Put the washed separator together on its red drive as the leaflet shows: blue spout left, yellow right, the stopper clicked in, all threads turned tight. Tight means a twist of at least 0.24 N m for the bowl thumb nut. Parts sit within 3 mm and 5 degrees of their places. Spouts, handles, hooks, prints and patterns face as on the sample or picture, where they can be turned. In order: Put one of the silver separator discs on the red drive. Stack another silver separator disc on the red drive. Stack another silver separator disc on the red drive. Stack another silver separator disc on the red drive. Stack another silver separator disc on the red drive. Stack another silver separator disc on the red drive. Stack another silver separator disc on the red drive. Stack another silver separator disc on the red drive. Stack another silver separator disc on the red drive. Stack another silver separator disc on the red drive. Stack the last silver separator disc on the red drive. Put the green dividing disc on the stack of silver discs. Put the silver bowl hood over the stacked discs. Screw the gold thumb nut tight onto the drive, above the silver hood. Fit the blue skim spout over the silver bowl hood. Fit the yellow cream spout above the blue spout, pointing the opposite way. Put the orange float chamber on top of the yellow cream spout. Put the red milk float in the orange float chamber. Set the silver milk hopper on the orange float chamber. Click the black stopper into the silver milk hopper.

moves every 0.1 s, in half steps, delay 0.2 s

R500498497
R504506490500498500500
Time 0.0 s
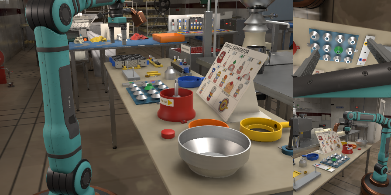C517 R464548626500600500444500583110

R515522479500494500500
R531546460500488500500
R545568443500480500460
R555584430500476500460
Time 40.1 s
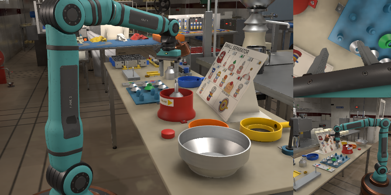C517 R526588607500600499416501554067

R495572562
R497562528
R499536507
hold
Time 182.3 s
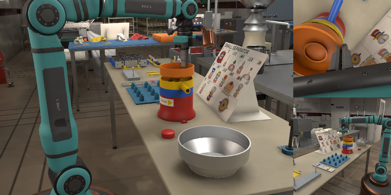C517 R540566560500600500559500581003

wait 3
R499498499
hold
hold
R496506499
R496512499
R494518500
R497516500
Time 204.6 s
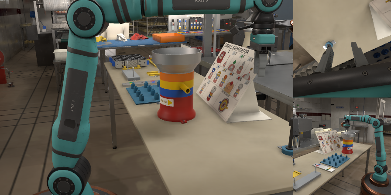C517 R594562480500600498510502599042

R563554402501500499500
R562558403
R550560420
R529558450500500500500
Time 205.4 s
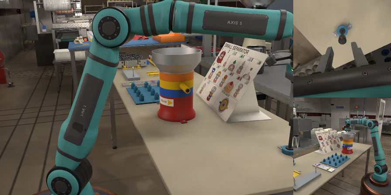C517 R610580456500600500510500600042

hold
hold
R494512503
R493528504
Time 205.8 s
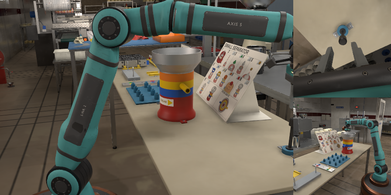C517 R610581456500600499510501600042

R490548504
R492558503
R494566503
R496566501
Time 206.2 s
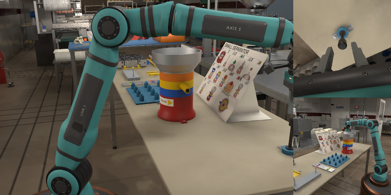C517 R609588457500600499510501600042

R497568500
R497566500
R497560500
R499548501
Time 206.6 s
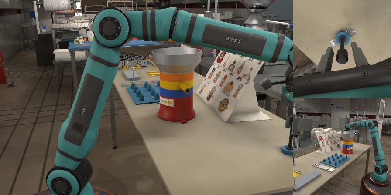C517 R609601457500600499510501600042

R499530501
hold
R497500500
hold
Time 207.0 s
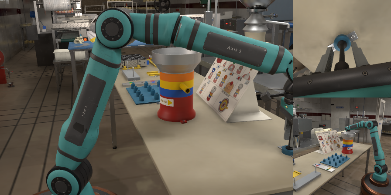C517 R609608457500600499510501600042

R497496500501500499460
R497496500501500499460
R497496500500500500460
hold
hold
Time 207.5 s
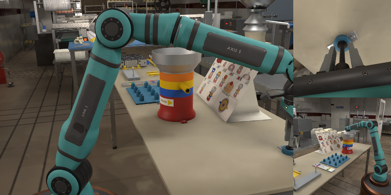C517 R609608457500600500510500600021

hold
R497486500
R497468500
R499436501
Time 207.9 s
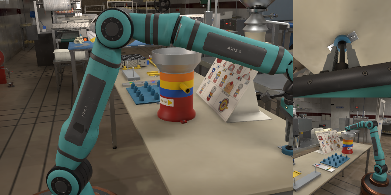C517 R609608457500600500510500600020

R499404501
R493380507
R485372516
R469376531
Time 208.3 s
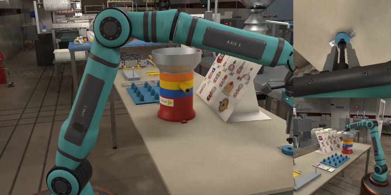C517 R609596457500600500510500600020

R454388550
R440404567
R430418580
R423430584
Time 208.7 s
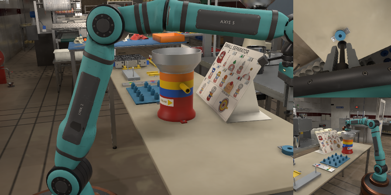C517 R604576463500600499510501600020

R420436587
R419436588
R420436590
R420438590
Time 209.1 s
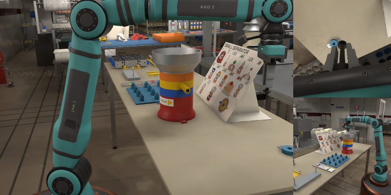C517 R591563478500600499510501600020

R419438588
R419438588
R419436588
R420436590
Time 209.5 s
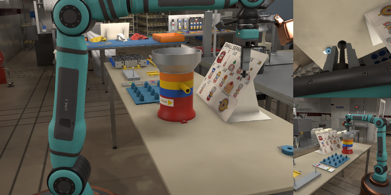C517 R577553493500600499510501600020

R420438590
R419442591
R416446591
R416456594
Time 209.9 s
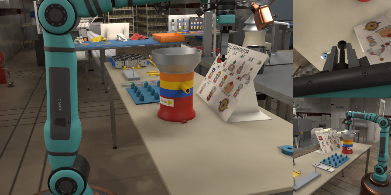C517 R563542509500600499510501600020

R413468597
R412482598
R410492600
R412504598
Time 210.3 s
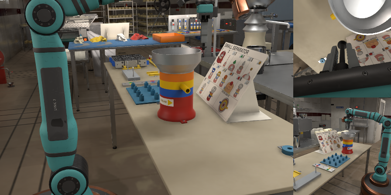C517 R548535526500600499510501600020

R414516595
R431544575
R458580546
R482598519
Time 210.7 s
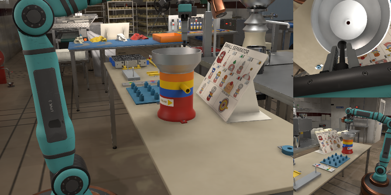C517 R533536543500600499510501600020

R496588504
R499558499
R499528499
hold
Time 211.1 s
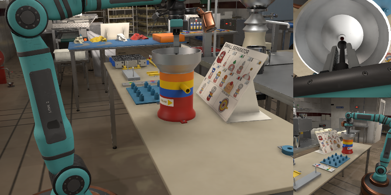C517 R530552547500600499510501600020

hold
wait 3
R499500499
hold
hold
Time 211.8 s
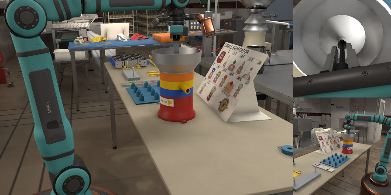C517 R530554547500600499510501600020

R499498499
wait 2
R499506499
R496516499
R496522499
R496522499
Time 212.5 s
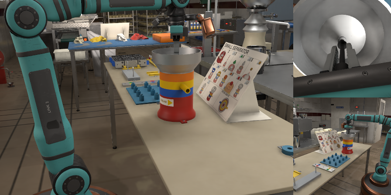C517 R530555546500600499510501600020

R499518499
R499516499
R499514499
R497516500
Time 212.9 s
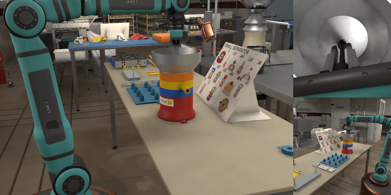C517 R530559546500600499510501600020

R497520500
R499522499
R499522499
hold
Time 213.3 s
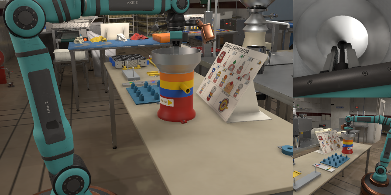C517 R530560546500600500510500600020

hold
R499516499
R499508499
R499502499
R499496499
hold
R499494499
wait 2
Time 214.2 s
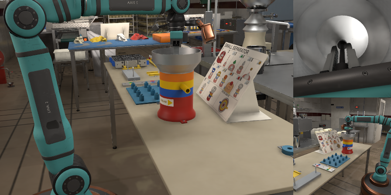C517 R530560546500600499510501600020

R497496500
R497498500
hold
R499498499500500500522
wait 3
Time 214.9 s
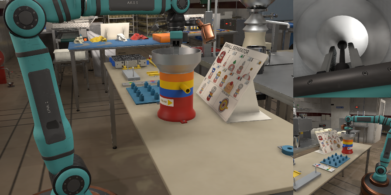C517 R530560546500600500510500600042

R497496500
R497482500
R499462499
R499430499
R499402499
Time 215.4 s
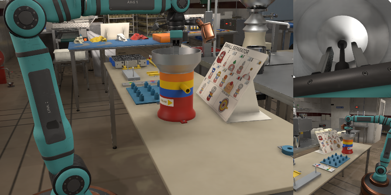C517 R530557546500600500510500600042

R496384499
R491380497500500500538
R472392486
R445406474
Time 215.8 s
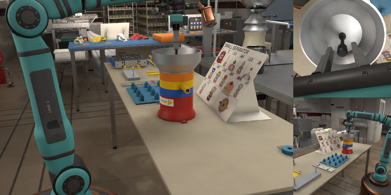C517 R529539546500600500510500600053

R421426461
R408440457
R421458464
R440472472
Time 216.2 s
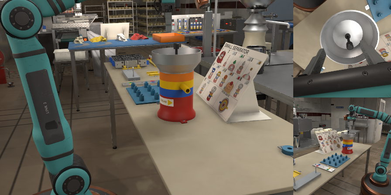C517 R518525541500600500510500600080

R467486485
hold
hold
hold
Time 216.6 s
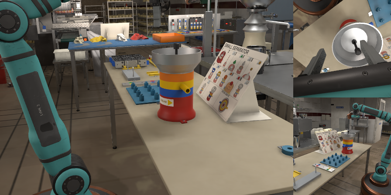C517 R511521537500600500510500600080

hold
hold
hold
hold
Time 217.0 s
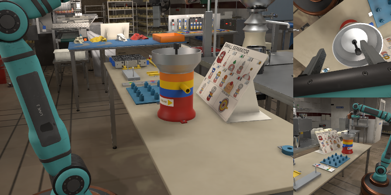C517 R511521537500600500510501600080

hold
hold
hold
hold
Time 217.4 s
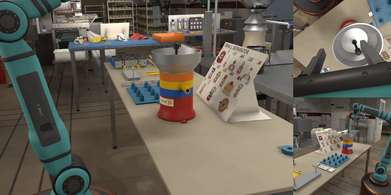C517 R511521537500600499510501600080

done
